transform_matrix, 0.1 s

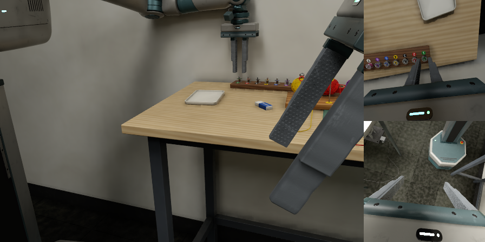R 639 -368 142, -47 2 -88, 8 100 -2, 128. L 594 541 65, 0 0 -100, -95 31 0, 24. Base. Camera 593 -671 289, -18 93 -33, 98 17 -6
right matrix: -0.879 0.081 -0.470 0.639 0.080 0.997 0.022 -0.368 0.470 -0.019 -0.883 0.142; gripper: 0.128
left matrix: -0.307 -0.952 -0.003 0.594 -0.952 0.307 0.000 0.541 0.001 0.002 -1.000 0.065; gripper: 0.024
base: 0.000 0.000 0.000

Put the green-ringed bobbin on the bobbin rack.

right matrix: -0.879 0.082 -0.470 0.639 0.080 0.997 0.023 -0.368 0.470 -0.018 -0.883 0.142
left matrix: -0.307 -0.952 -0.004 0.593 -0.952 0.307 0.000 0.542 0.002 0.004 -1.000 0.117; gripper: 0.060
